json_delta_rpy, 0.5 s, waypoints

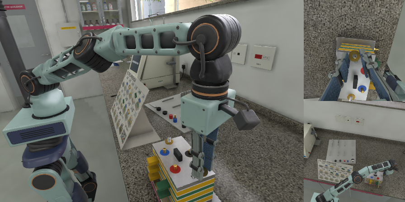R 454 -542 196, 0 1 -100, -93 -37 -1, 26. Base. Camera 268 -787 498, 27 87 -41, 95 -32 -7

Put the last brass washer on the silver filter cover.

{"arm": {"position": {"x": -5.3, "y": 22.7, "z": -11.8}, "rotation": {"roll": 0.0, "pitch": 0.3, "yaw": 0.0}, "grip": 0.12}}
